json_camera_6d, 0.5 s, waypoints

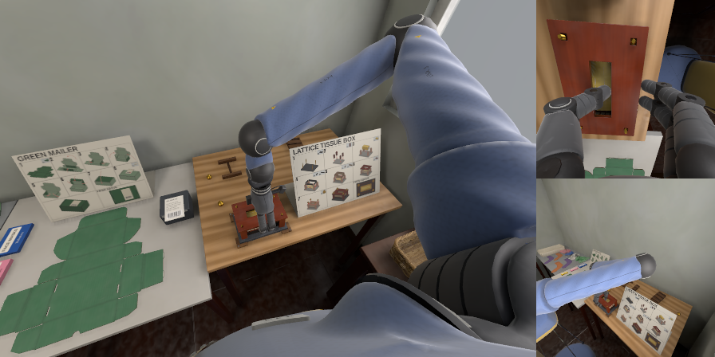R -22 149 750, 0 66 75, 32 71 -63, 48, tips 0 -36 176, 15 35 178, -15 35 178. Base. Head -19 48. Camera 1588, 0 -67 -75
{"arm": {"position": [-0.022, 0.149, 0.750], "rotation": [0.947, -0.239, 0.213, 0.320, 0.710, -0.628], "gripper": 0.048, "thumb": [0.000, -0.036, 0.176], "index": [0.015, 0.035, 0.178], "middle": [-0.015, 0.035, 0.178]}, "base": [0.000, 0.000, 0.000], "head": [-0.337, 0.836]}

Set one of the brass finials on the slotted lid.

{"arm": {"position": [-0.022, 0.142, 0.741], "rotation": [0.947, -0.239, 0.213, 0.320, 0.710, -0.627], "gripper": 0.051, "thumb": [0.000, -0.037, 0.176], "index": [0.015, 0.037, 0.178], "middle": [-0.015, 0.037, 0.178]}, "base": [0.000, 0.000, 0.001], "head": [-0.332, 0.832]}
